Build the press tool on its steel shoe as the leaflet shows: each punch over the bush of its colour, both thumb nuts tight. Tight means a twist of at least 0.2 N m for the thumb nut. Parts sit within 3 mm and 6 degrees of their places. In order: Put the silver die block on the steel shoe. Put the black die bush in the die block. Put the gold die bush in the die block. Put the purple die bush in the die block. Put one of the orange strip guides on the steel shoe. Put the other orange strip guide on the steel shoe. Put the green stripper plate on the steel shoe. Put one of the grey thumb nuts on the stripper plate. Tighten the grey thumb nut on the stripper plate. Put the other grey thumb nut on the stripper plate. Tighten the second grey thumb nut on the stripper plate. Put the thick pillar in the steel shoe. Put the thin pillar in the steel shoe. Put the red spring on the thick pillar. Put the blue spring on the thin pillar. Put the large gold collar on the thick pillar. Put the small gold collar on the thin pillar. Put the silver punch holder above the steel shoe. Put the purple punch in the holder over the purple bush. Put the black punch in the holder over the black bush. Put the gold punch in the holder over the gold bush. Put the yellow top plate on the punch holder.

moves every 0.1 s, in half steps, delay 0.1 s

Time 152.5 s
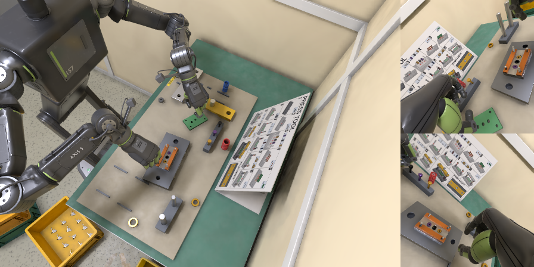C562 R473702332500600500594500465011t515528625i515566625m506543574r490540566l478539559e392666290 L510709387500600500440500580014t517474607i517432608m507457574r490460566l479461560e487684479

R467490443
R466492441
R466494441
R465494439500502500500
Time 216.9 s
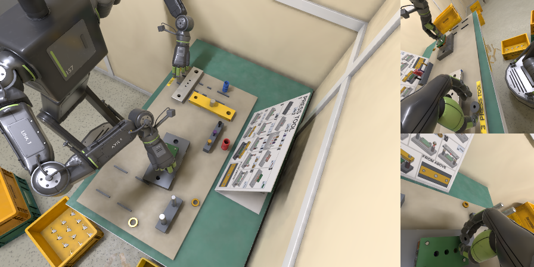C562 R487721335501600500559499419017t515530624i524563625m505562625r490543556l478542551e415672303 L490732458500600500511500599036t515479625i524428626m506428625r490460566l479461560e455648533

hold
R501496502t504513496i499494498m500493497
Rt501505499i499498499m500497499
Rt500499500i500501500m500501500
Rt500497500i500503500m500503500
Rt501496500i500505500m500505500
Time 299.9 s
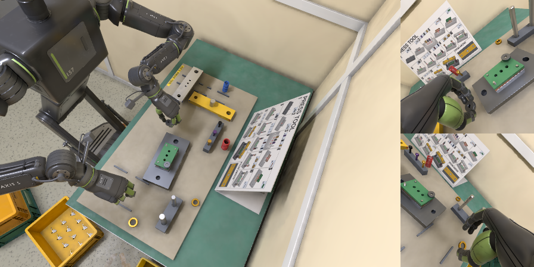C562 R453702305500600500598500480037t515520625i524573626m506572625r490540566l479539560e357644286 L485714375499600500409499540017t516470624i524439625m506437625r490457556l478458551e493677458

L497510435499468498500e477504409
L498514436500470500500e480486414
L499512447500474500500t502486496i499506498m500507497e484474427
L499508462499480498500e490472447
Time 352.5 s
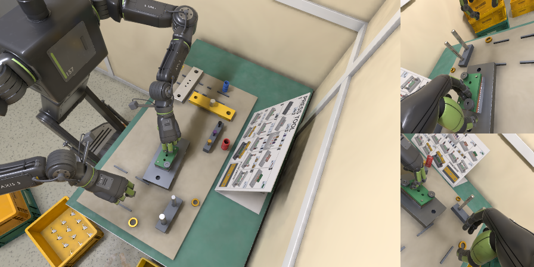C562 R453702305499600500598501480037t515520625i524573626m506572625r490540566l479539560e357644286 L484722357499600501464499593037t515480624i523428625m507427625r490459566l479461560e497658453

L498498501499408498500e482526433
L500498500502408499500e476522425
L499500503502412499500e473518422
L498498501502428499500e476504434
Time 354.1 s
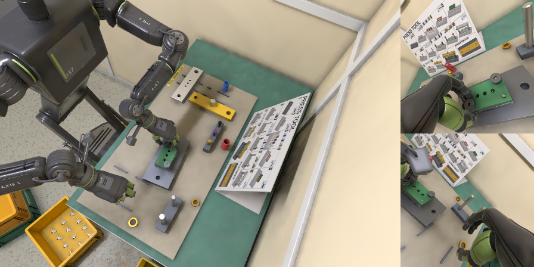C562 R453702305499600500598501480037t515520625i524573626m506572625r490540566l479539560e357645286 L484722357500600500401500511024t515474624i523434625m507435626r490459566l479461560e490665430

Li500499500m500500499
Lt499500500i500501500m500502499
Lt500494499i500504499m500506499r500500499l500500499
Lt501488497i499508498m499509497r500500497l501500497
Lt501484495i499509497m499510496
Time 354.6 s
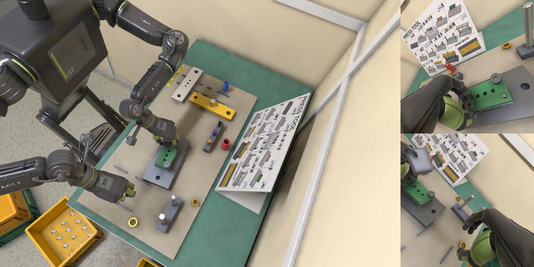C562 R453702305499600500598501480037t515520625i524573626m506572625r490540566l479539560e357645286 L484722357500600500401500511020t515472624i524435626m507437626r490459566l479461560e490665430

Lr500500497l501499497
Lt501484495i499509497m500510496r500500497l500500497
Ll500500498
Lr500500497l500500498
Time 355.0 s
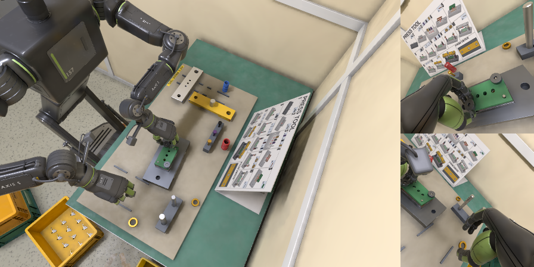C562 R453702305499600500598501480037t515520625i524573626m506572625r490540566l479539560e357645286 L484722357500600500401500511017t516470624i524437625m506438625r490460561l479461555e490665430

L497498504500502500500l500499498
L497498504500514500500i498509498m499509497r500499497l500499498
L499498503500528500500
L499498503500542500500
L497498504498554501500r500499498l500499499
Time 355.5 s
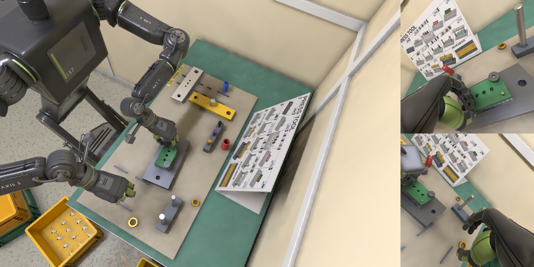C562 R453702305499600500598501480037t515520625i524573626m506572625r490540566l479539560e357645286 L485722357500600501402500522017t516470624i524437625m506439626r490459558l479460552e491664432

L497498504498558501500e519484547
L497498504500558500500e516482546
L497498504500560500500e513484545
L497498504498560501500e512486543
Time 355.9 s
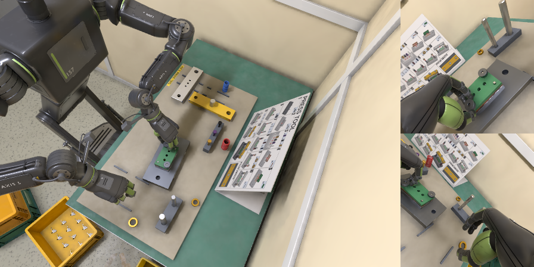C562 R453702305499600500598501480037t515520625i524573626m506572625r490540566l479539560e357644286 L485722357500600500420500560017t516470624i524437626m506439626r490458556l479459551e495661442

L497498504499558503500e510486538
L497498504501560502500e507484532
L497498504500560500500e506482526
L496500504498558501500e505480520
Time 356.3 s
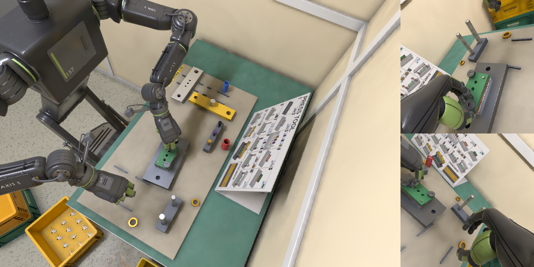C562 R453702305500600500598500480037t515520625i524573626m506572625r490540566l479539560e357644286 L485722357500600501454500589017t516470624i524437626m505438626r490458556l479459551e497657450

L496500504501558502500e503480510
L496498504501558502500
L496498504498558501500
L496498504498560501500
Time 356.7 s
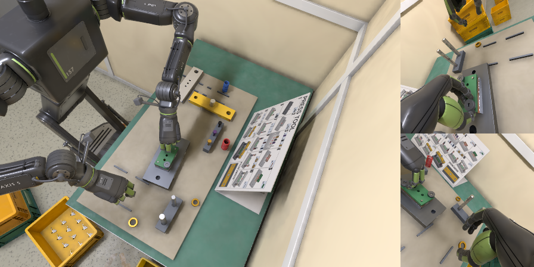C562 R453702305500600500598500480037t515520625i524573626m506572625r490540566l479539560e357644286 L485722357500600500497500600017t515470624i524437626m505438626r490458556l479459551e498653453

L496498506501560502500
L496498506501560502500t502486496i498510497m501510496r499499499l500499499
L496498506501560502500
L496498506503560501500
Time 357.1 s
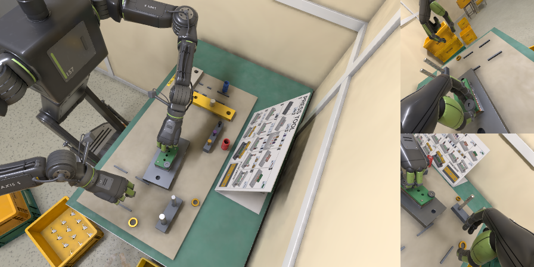C562 R453702305499600500598501480037t515520625i524573626m506572625r490540566l479539560e357644286 L485722357500600499541500591017t515470624i524437626m506438626r490458556l478458551e497658452

L496498506503560501500
L496498506501560502500
L497498508500560500500
L497498508502560499500
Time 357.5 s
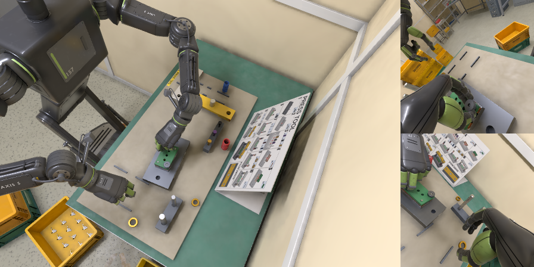C562 R453702305499600500598501480037t515520625i524573626m506572625r490540566l479539560e357644286 L485722356500600499576501565017t515470624i524437626m507438626r490457556l478458550e495663443

L497498508503560501500e478496433
L497498508503558501500e476492429
L497498508502558499500
L497498508502558499500
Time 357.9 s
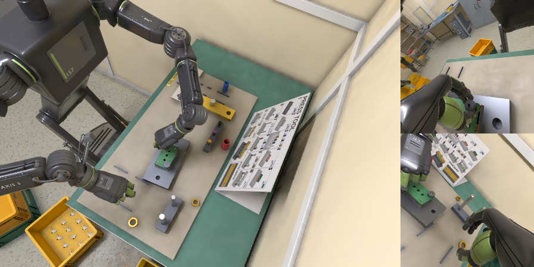C562 R453702305499600500598501480037t515520625i524573626m506572625r490540566l479539560e357644286 L485722356500600499597501526017t515470624i524438625m507438626r490457556l478458550e491663431

L499498507503546501500
L499498507503532501500
L499498507502518499500t503484495m499509496
hold
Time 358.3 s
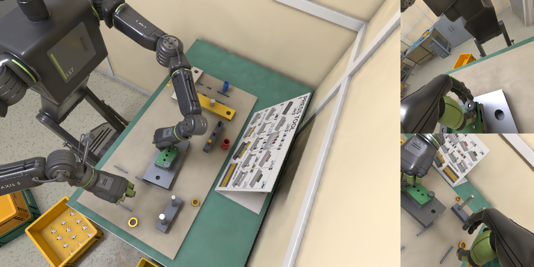C562 R453702305499600500598501480037t515520625i524573626m506572625r490540566l479539560e357645286 L485722356499600499600501491017t515471624i524438625m507439626r490457556l478458550e485663420

hold
Lt502488497i499506498m500506497
Lt500497499i500502499m500502499
Lt500501500i500499500m500499500
Lt500503500i500497500m500497500
Lt500505500i500494500m500494500
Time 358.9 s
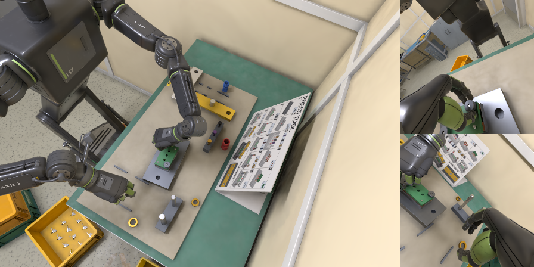C562 R453702305499600500598501480037t515520625i524573626m506572625r490540566l479539560e357645286 L485722356499600499599500488020t515473624i524437625m506438626r490457556l478458550e484663419

Lt500510500i500490500m500487499r500501502l500501501
Lt500505500i500492500m500488499r500502506l501502505
Li500496500m500495500r500501504l501503505
L497498504500494500500m500501500r500501506l501502505
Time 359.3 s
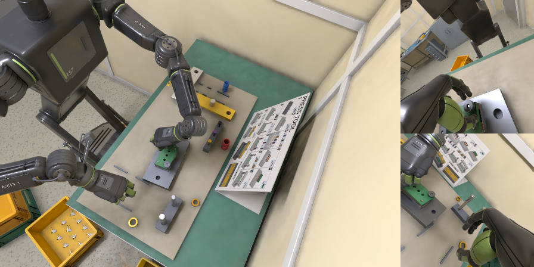C562 R453702305499600500598501480037t515520625i524573626m506572625r490540566l479539560e357645286 L485722357500600500599500489039t515480624i524427625m506425625r490459560l478460554e484663419

L499498503500478500500r500501505l500500503
L499498503500458500500l500500503
L500498504500434500500r500500502e535502567
L498498505500416500500e541498587
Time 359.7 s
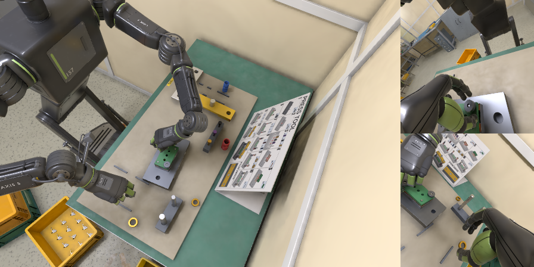C562 R453702305499600500598501480037t515520625i524573626m506572625r490540566l479539560e357645286 L485722356500600500599500512037t515479624i524427625m506427625r490460565l479461558e487664424

L498498505500410500500l500500501e536498591
L497498504498408501500r500500501e527494587
L499496503497408499500e522482576
L500498500499410498500e517456556
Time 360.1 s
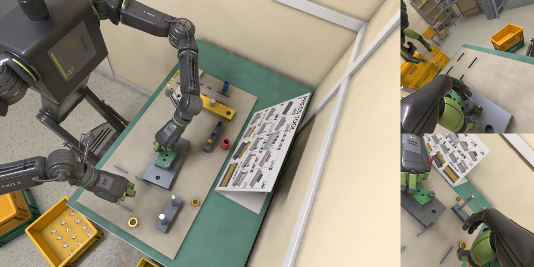C562 R453702305500600500598501480037t515520625i524573626m506572625r490540566l479539560e357645286 L485722357500600501570500572037t515479624i524427625m506427625r490460566l478461559e495663443

L498500501500424500500e511448532
L499496503498436501500
L497498504498442501500
Re502496499 L497496504500442500500e502480504
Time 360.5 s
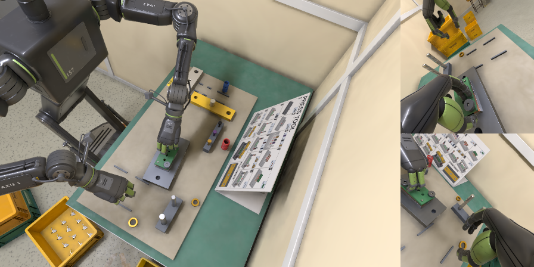C562 R453702305499600500598501480037t515520625i524573626m506572625r490540566l479539560e357645286 L485722357500600500521500598037t515479624i524427625m506427625r490460566l478461560e498652452

Re502494499 L496498504501442502500e501520506
L499498503500440500500e499548507
L501498502499428498500e496552496
L500498500499414498500e493540472
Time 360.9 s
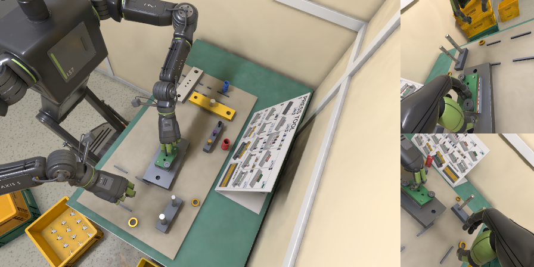C562 R453702305499600500598501480037t515520625i524573626m506572625r490540566l479539560e357644286 L484722357500600501476499597037t515479624i524427625m506427625r490460566l478461560e498654453

L497498499499408498500e490528452
L497498499500408500500e484526436
L500496500500408500500e478522428
L499500503502410499500e474522424
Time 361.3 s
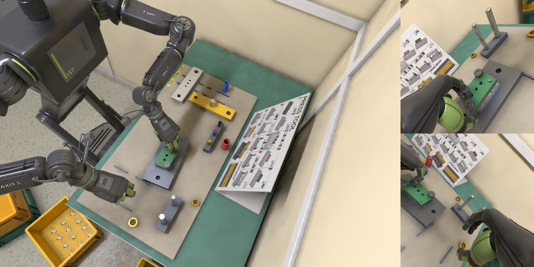C562 R453702305500600500598501480037t515520625i524573626m506572625r490540566l479539560e357644286 L484722357499600499420500560037t515479624i524427625m506427625r490460566l478461560e496662445

L499498503502424499500e474506430
L497498504502442499500e478502446
L499496503502466499500
L497500504
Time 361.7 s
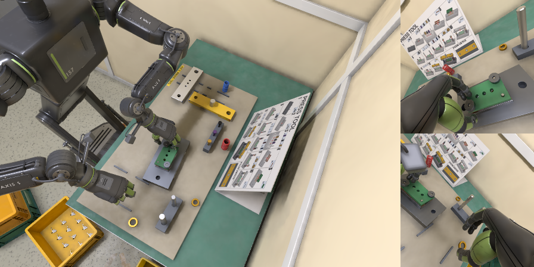C562 R453702305499600500598501480037t515520625i524573626m506572625r490540566l479539560e357644286 L484722357500600499401500513037t515479624i524427625m506427625r490460566l478461560e491664431

hold
hold
L499498503t500497500i500504500m500503500
Lt500496500i500505500m500504500
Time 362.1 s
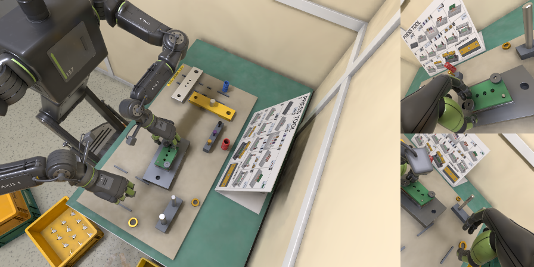C562 R453702305499600500598501480037t515520625i524573626m506572625r490540566l479539560e357644286 L484722357500600500401500511037t515479624i524427625m506427625r490460566l478461560e490665430

Lt500496500i500505500m500504500
Lt500496500i500505500m500504500
Lt500496500i500505500m500504500
Li500505500m500504500
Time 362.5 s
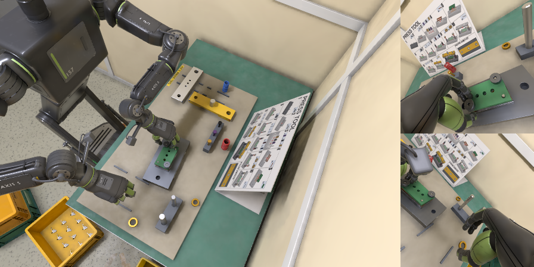C562 R453702305499600500598501480037t515520625i524573626m506572625r490540566l479539560e357644286 L484722357500600500401500511026t515474624i524434625m506432625r490460566l478461560e490665430

Lt500496500i500501500m500504500
Lt500496500m500504500
Lt500496500m500505500
Lt500493498i499506498m500503498r500500499
Lt501483494i498512496m500508496r500500497l500500497
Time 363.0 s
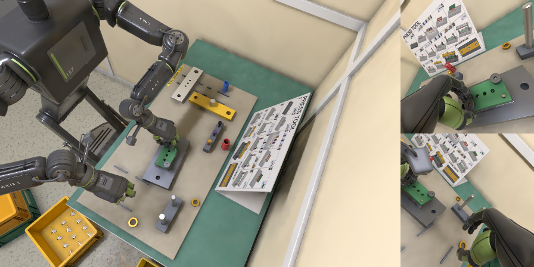C562 R453702305499600500598501480037t515520625i524573626m506572625r490540566l479539560e357644286 L484722357500600500401500511020t515471625i524435626m506437626r490460566l478461560e490665430

Lt503474490i498516495m500512494l501500497
Lt502476491i498514496r500500497
Lt501483495i498510497m500508497r500500497l501499498
Ll501500498
Lr500500497l500500498
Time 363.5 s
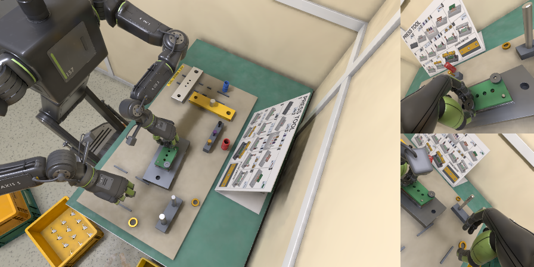C562 R453702305499600500598501480037t515520625i524573626m506572625r490540566l479539560e357644286 L484722357500600500401500511017t515469624i524437625m506437625r490460562l479460556e490665430

Lt502483494l500500498
Lr500499497l500500498
L499498503500508500500
L499496503500520500500r500499498l500499498
L497496504500534500500
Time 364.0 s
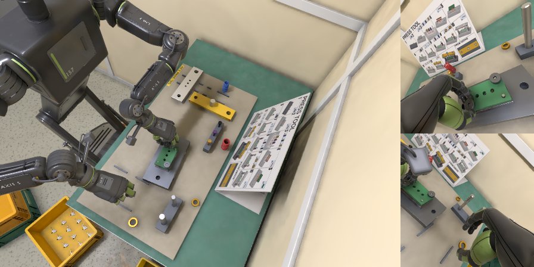C562 R453702305499600500598501480037t515520625i524573626m506572625r490540566l479539560e357644286 L484722357500600500401500514017t515469624i524437625m506437625r490459558l479460553e490665430

L497498504500544500500
L498498505500550500500r500499499l500499499e518484540
L498498505498552501500i498511497e517482543
L497498504498552501500t501481493i498512496m499510496r500499499
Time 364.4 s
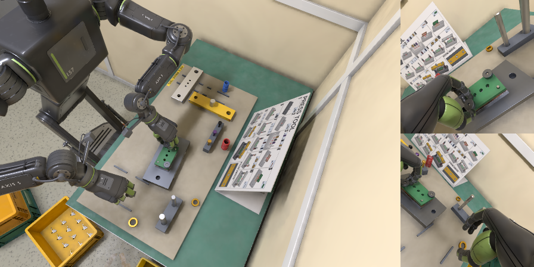C562 R453702305499600500598501480037t515520625i524573626m506572625r490540566l479539560e357644286 L484722357500600501410500543017t516469624i524436625m506437625r490459557l479459551e493662437

L497498504500550500500t501478492i498514495m499511495r500499499
L497498504500542500500t502476491i498515495m499512495
L497498504500532500500
L498498505498518501500
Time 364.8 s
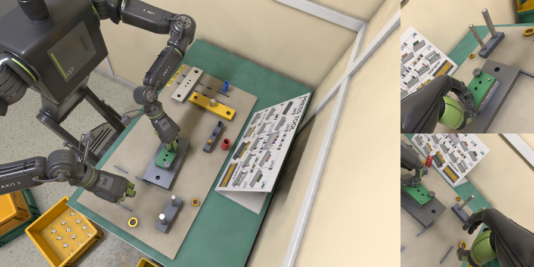C562 R453702305499600500598501480037t515520625i524573626m506572625r490540566l479539560e357644286 L484722357500600500431500573016t515468624i525437625m505437625r490457556l478458551e496660446

hold
hold
L499498503501510502500
L499498503501524502500
